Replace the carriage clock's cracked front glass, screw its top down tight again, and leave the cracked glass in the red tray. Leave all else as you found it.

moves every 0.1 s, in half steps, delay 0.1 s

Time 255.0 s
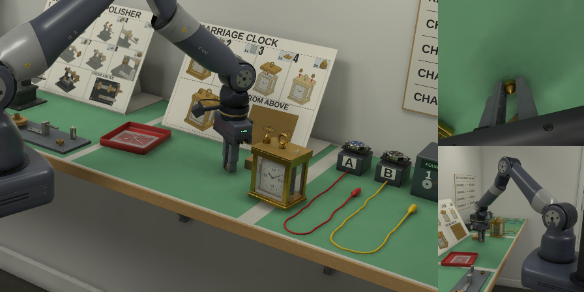C522 R517677648501600500456500590016e460561620

R506420492500446500500
R510420485500428500500
R516422477500418500500
R521426470500416500500
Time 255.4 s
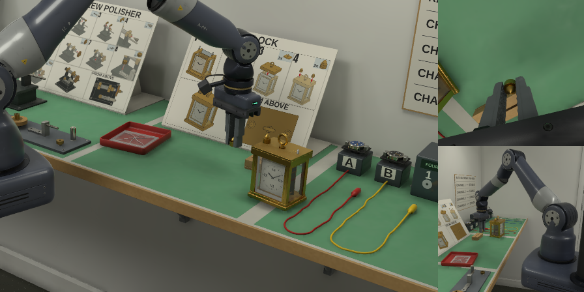C522 R519660646501600500427500568016e455553617

R526432466500416500500
R530440459500416500500
R533448456500418500500
R538456452500420500500
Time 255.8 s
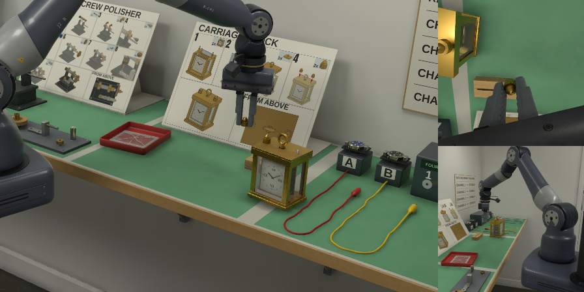C522 R526644638501600501400501504016e454549610

R540464446500418500500
R541472445500420500500
R544478444500420500500
R545484442500420500500
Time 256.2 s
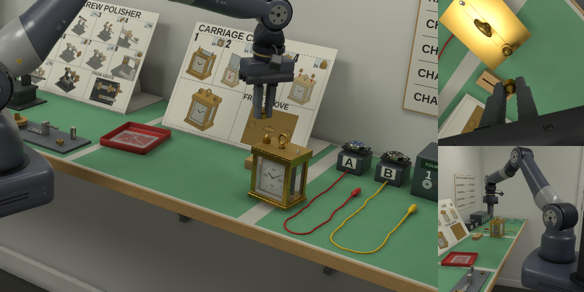C522 R534637628501600501412501453016e456551606

R545488442498420499500
R544492444498424499500
R541496445500428500500
R536506451501444498500
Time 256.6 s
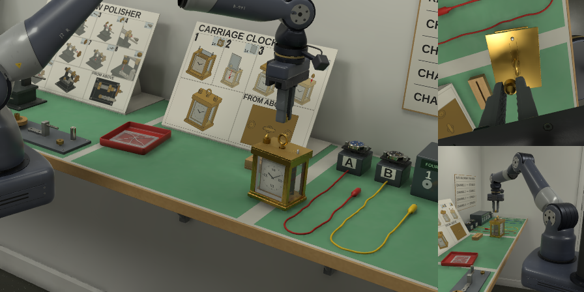C522 R544635616501600500453500412016e463557601

R530516459501458498500
R518526473500474500500
R509530487500488500500
R503520495
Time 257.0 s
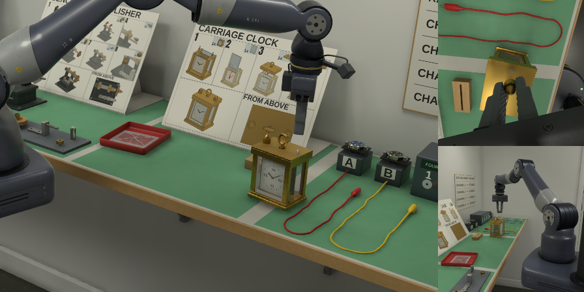C522 R551638607501600500485500401016e468563597

hold
hold
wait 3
R496498503
hold
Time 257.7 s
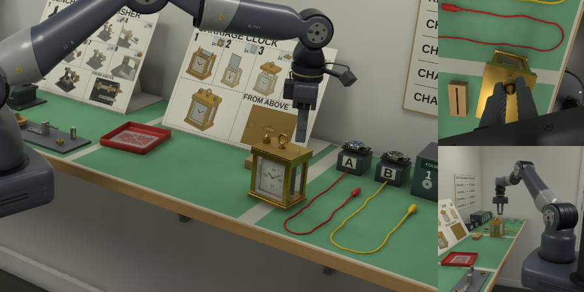C522 R552641606501600500486500401016e469565597

hold
hold
R496512498500498500500
R496524500
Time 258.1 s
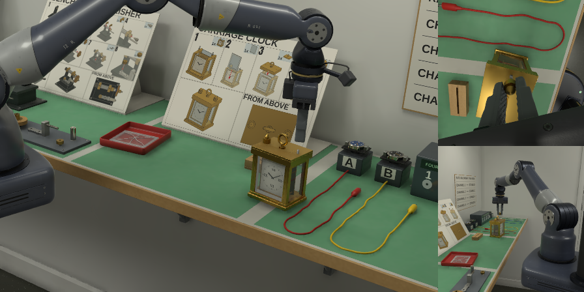C522 R551641607501600500486500401016e469564597

R496526500
R497520501
R497516501
R498512499
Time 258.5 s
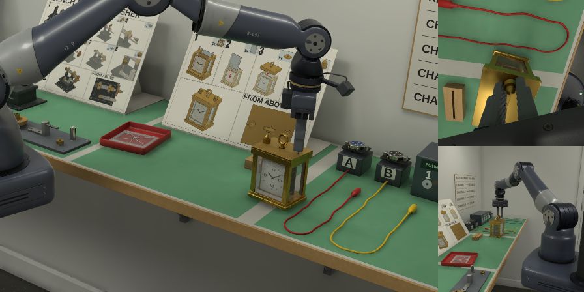C522 R551647607501600500487500401016e470566597

R498506499
hold
hold
R499500502501546498500
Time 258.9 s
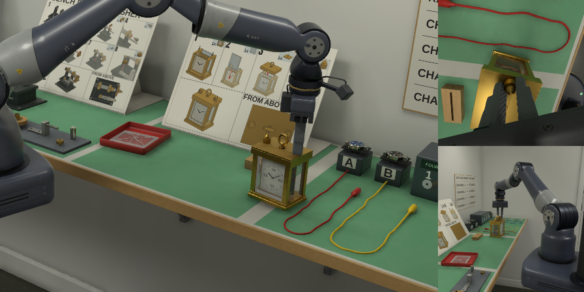C522 R551648607501600500487500401016e470566597

R499500502499592497500
R499500502500610500500
R499500502500610500500
R499500502500610500500
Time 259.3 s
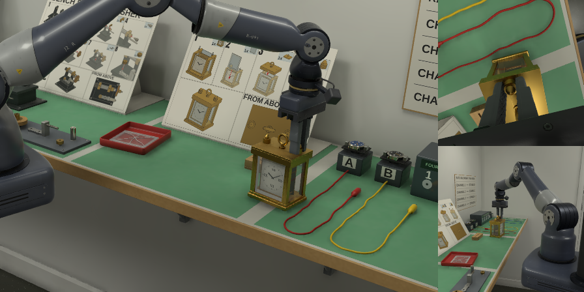C522 R551648607501600500430501429016e470566597

R497500501500610500500
R497500501500610500500
R497500501500612500500
R497500501500608500500
